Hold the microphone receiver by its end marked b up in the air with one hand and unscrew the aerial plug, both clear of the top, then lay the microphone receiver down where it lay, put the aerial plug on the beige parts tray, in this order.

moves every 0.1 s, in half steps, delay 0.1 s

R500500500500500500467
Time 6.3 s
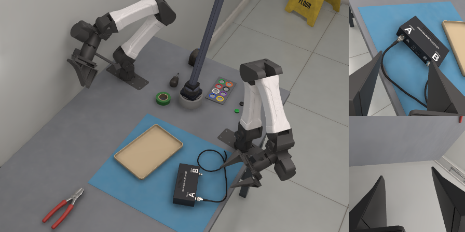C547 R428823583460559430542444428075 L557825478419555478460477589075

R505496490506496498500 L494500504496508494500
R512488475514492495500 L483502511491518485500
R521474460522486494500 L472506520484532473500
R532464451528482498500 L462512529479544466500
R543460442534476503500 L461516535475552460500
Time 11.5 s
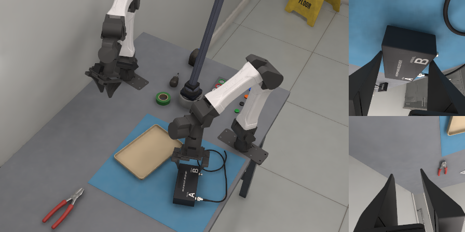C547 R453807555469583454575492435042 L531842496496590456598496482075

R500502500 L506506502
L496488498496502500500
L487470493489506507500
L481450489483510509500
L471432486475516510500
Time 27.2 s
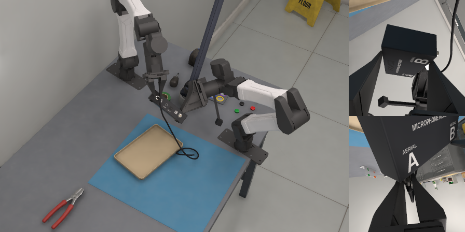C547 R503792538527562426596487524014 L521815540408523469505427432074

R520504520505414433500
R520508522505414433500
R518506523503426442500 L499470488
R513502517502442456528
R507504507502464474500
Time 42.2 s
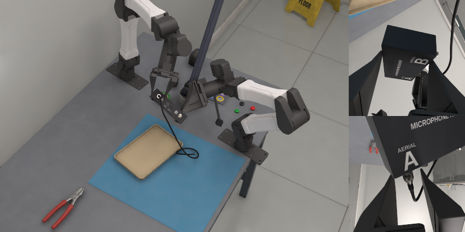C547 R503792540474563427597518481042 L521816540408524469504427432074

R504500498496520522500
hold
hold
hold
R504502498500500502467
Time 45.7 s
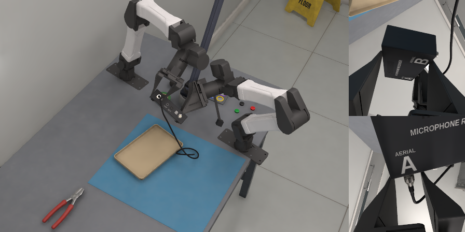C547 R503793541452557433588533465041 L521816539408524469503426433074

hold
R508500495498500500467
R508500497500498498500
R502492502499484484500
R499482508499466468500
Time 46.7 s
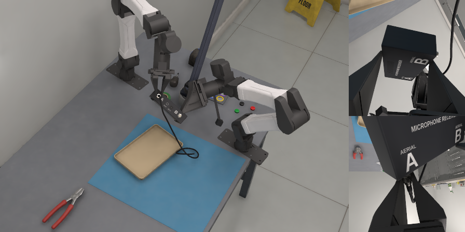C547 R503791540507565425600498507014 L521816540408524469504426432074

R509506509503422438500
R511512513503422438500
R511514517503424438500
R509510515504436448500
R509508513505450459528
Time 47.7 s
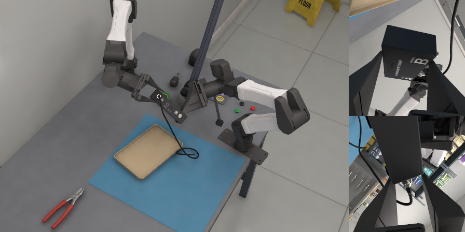C547 R506794542591529471541445573042 L521816540408524469503426433074

R494468495494570551500
R491474493496580552500
R489480493496582552500
R491490491498580554500
R495498490501578556500
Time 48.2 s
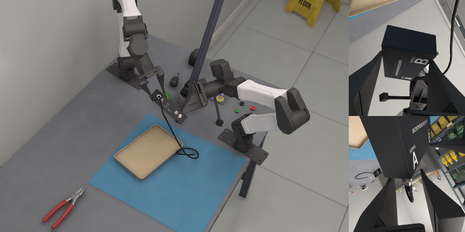C547 R504791541548556433587473540042 L521816540408524469503426433074

R501504490499578558500
R504506494497572558500
R506504498496558552500
R506502500497542538500
R506500498496522522500
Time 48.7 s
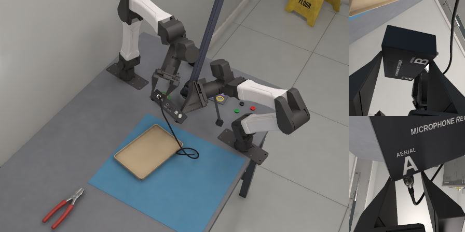C547 R503793539464561429593524473042 L521816540408524469503426433074

R504498496
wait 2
R502494498498500498467
R500488502498498496500
R500484504499484484500
R500482504499466466500
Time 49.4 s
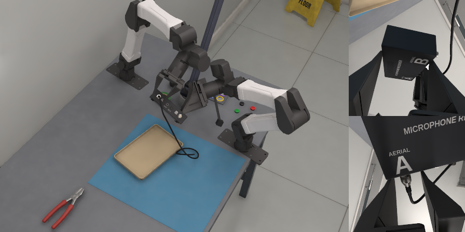C547 R503793540452556433588533465042 L521816540408524469503426433074

R500478506498446450500
R502478504497432442500
R506484505497424440500
R509492507497422442500
R513504507499422440500
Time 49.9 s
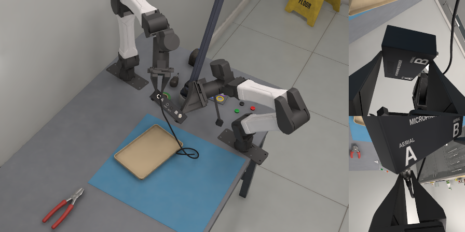C547 R503790540509564423600496508013 L521816540408524469504426432074

R515516509503420440500
R517520513505420439490
R518522519505420437500
R518516521506430445500
R518508519505446457529
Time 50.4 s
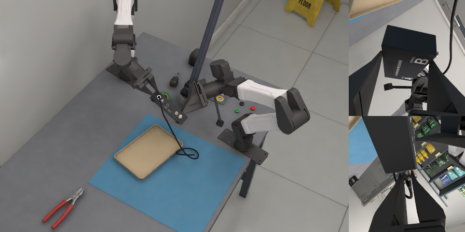C547 R505792540578541452563454563013 L521817539409525468502425434074

R513504511504466474500
R508504503501484490500
R498496500499510510500
R496486502496534528500
R494478502497558542500
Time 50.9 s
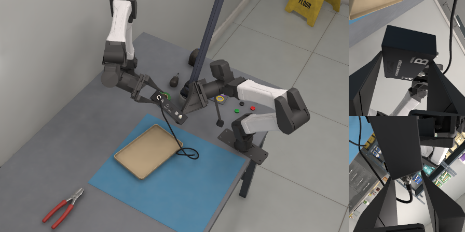C547 R506794541591527470541445573042 L521817539409525468502425434074

R492472499496572550500
R489476493496580554500
R488484495500582554500
R491494493501580556500
R495498492501578558500
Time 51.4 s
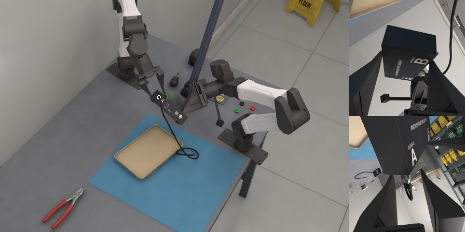C547 R504791540541558430591476534042 L521817539409525468503425434074

R500504494499576558500
R502504498497574558500
R504504500496558550500
R506502498495542541500
R504500498496522522500
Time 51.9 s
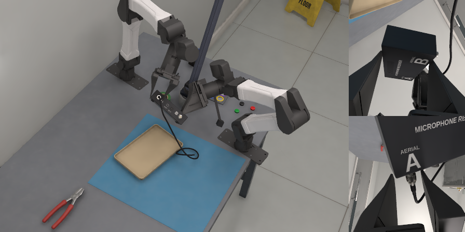C547 R503793540464561429593524473042 L521817539409525468503425434074

hold
hold
hold
R508500495498500500466
R508500497500498498500
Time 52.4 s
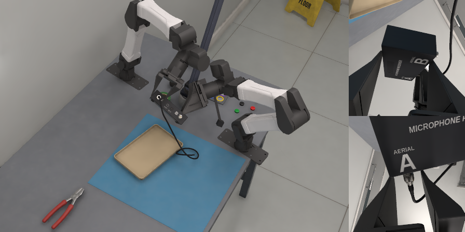C547 R503793541451556433587533465042 L521817539409525468503425434074

R506492502499484486500
R500480506498466470500
R505476510498444450500
R507474511497430440500
R507476513495422436500
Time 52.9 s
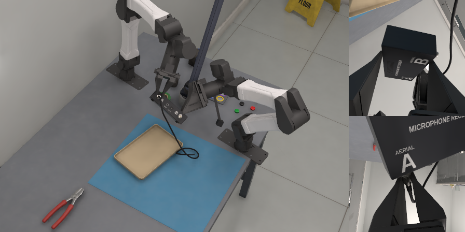C547 R503792540483563425598513488014 L521816539408524468504426433074

R509480513495420438500
R511494511499420440500
R511508511501420440500
R511514513503420438500
R511516517503422440500
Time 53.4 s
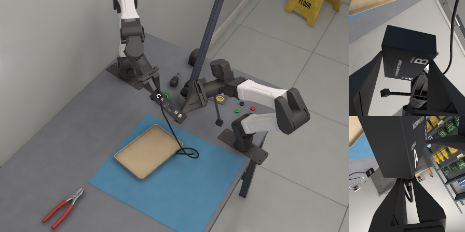C547 R505792540562550439579465551014 L521816540408524469503426433074

R509512515502434450500
R509508513501448460528
R502506506500468478500
R498504498500488494500
R496496496497514512500
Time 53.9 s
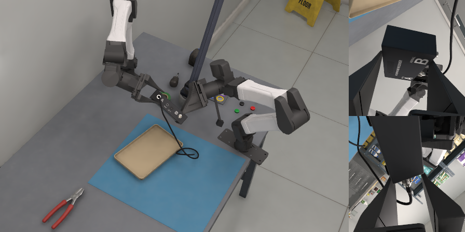C547 R506795542593525473537445575042 L521816539408525469503425433074

R496488498496536526500
R494478498495560541500
R494470496496572548500
R491474493496580552500
R489486493500584552500
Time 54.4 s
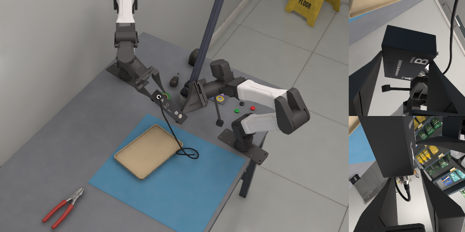C547 R505791541563548439577465553042 L521816539408525469503426433074

R491496491500584554500
R495502490501580556500
R499506490501578556500
R504506494499574556500
R504504498498558548500
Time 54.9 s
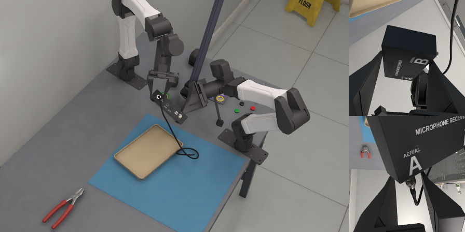C547 R503794539484563424599510488042 L521816539408525469503426433074

R504502498497542538500
R504500498498524522500
R504498496497510510500
hold
hold
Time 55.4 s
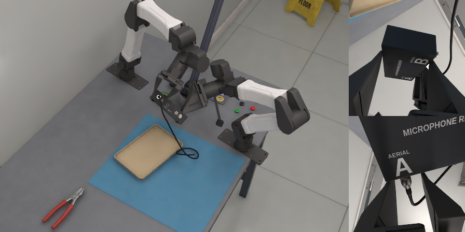C547 R503794540452556433588532464042 L521816539408525469503426433074

R502492498496500498467
R500488504498498496500
R500486506499484484500
R503484508499466468500
R509480509498444450500
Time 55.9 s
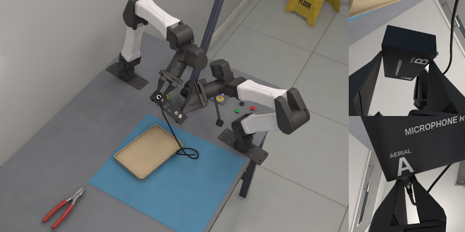C547 R502794540458558430591527469014 L521816539408525469503426433074

R513476511497430440500
R515474513497422436500
R515478513495420436500
R515490511499420436500
R517502513501420438500
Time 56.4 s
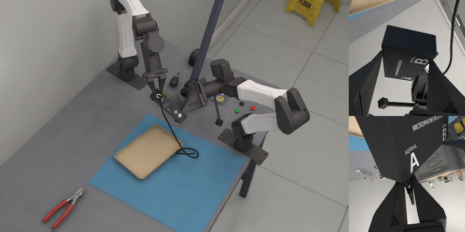C547 R504792539533560427594481527014 L521816540408524469503426433074

R517504513503420438500
R515502513503422438500
R513498511504434446500
R511492507501450460500
R506488502498470476500
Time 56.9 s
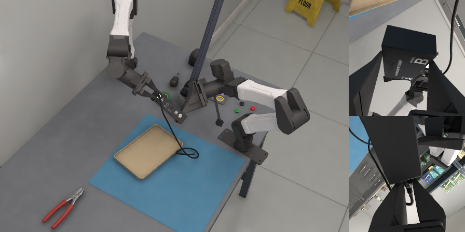C547 R507794541589531466546445570014 L521816539408524468504426433074

hold
hold
R504490504
R502492506500502502528
R497492508503522518500
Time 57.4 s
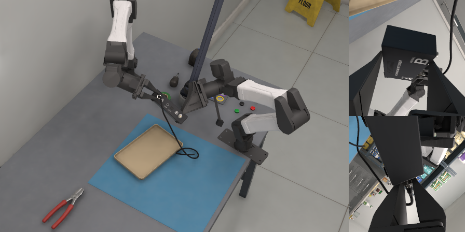C547 R507793541593525472537444574016 L521816539408524468505426433074

R493488507501544534500
R490478505498562546500
R490476497496574552500
R488484495498580554500
R488490495498580554500
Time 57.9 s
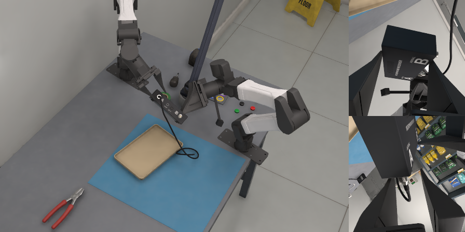C547 R505790540558552437581466548042 L521816539408524468505426433074

R491496493499580556500
R497500492499578558500
R502504494499576560500
R502506500497566556500
R502502502494552549500
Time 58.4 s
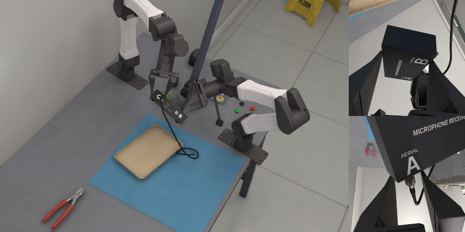C547 R503792539478563426598514484042 L521816539408524468505426433074

R504502500495534535500
R504498496495518516500
hold
R505498494
hold
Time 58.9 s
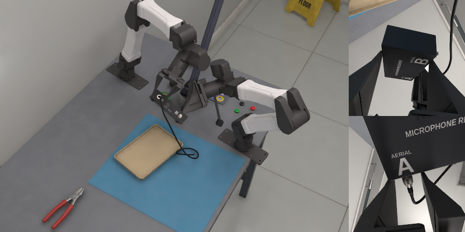C547 R503793540452555432588533464042 L521816539408524468505426433074

R505500494498500500467
R504498500
R502496504500494496500
R499488508500480480500
R499480510501460460500
R503476512500440446500
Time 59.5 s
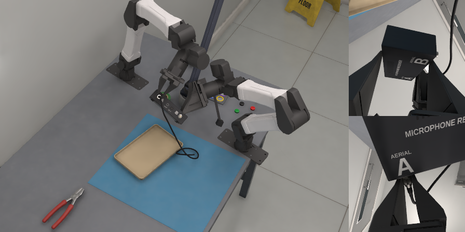C547 R503793540457557430590529468014 L521816539408524468505426433074

R507472511497428438500
R507472511495422436500
R509478509497422436500
R510492505499422436500
R512500505503422436500
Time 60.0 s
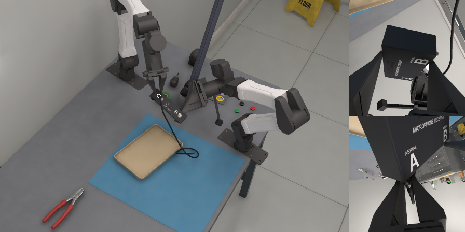C547 R504792540521563426598489518014 L521816540408523469504426432074

R512502505503424436500
R510500505503428438500
R508496503502442448500
R506492500501458462500
R504488498498478480500
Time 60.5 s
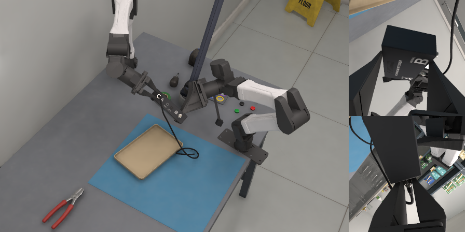C547 R506794542588533466547445569014 L521816539408523468505427432074

hold
hold
R500490500499516512528
R496486500498538530500
R492478499496560546500
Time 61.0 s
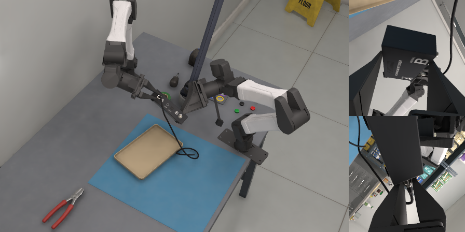C547 R506793540591528470541444572023 L521816539408523467506427432074

R492472497494570553500
R492478495496576554500
R490488495500580554500
R493494493501578556500
R496500494499576558500
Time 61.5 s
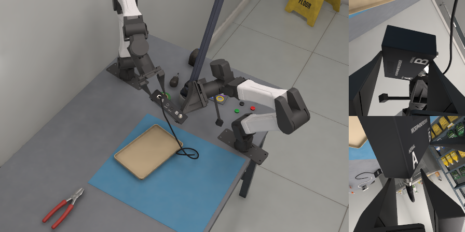C547 R504790539540560430591477533042 L521816539408523467506427432074

R500504494497574560500
R502506498495572561500
R504502498492556551500
R504500498493540539500
R504498498496522522500
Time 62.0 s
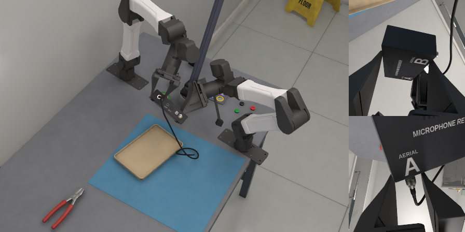C547 R503792538464560429593525474042 L521816539408523467506427432074

hold
hold
hold
R510502495498500500467
R510500499500498498500
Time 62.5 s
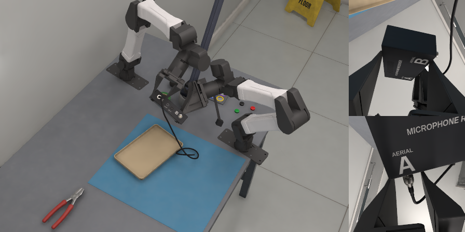C547 R503792539451556432587534466042 L521816539408523467506427432074

R504492504501484484500
R500482506499466468500
R505476510500444448500
R507472509499430438500
R509472511497424436500
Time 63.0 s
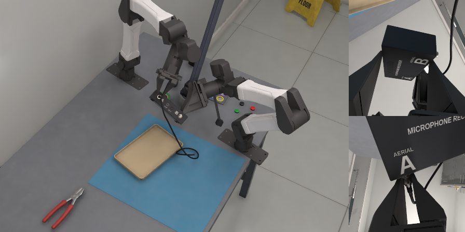C547 R503792539476563426597519484014 L521816539408523467506427432074

R511476511497424434500
R511488507499422434500
R512498503501422436500
R514500503503424436500
R512498503503426436500
